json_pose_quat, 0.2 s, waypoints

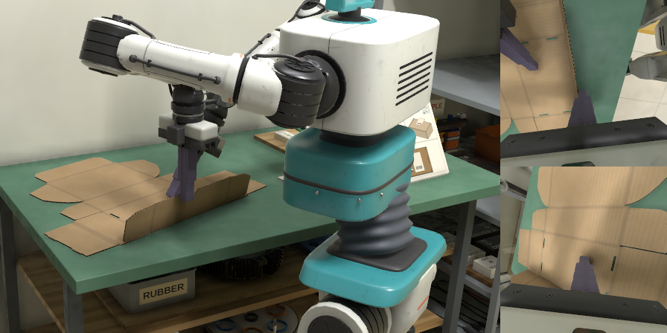R 488 -38 17, 18 49 -85, -13 -85 -51, 0. L 374 68 76, -1 0 -100, -99 17 1, 0. Base. Camera -509 1312 707, 48 -81 -35, -85 -52 4
{"right": {"position": [0.488, -0.038, 0.017], "rotation": [0.261, -0.959, 0.085, -0.070], "gripper": 0.000}, "left": {"position": [0.374, 0.068, 0.076], "rotation": [0.001, 0.645, -0.764, -0.003], "gripper": 0.000}, "base": [0.000, 0.000, 0.000]}

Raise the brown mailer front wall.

{"right": {"position": [0.484, -0.040, 0.007], "rotation": [0.254, -0.961, 0.086, -0.064]}, "left": {"position": [0.400, 0.064, 0.066], "rotation": [-0.002, 0.646, -0.763, -0.002]}}
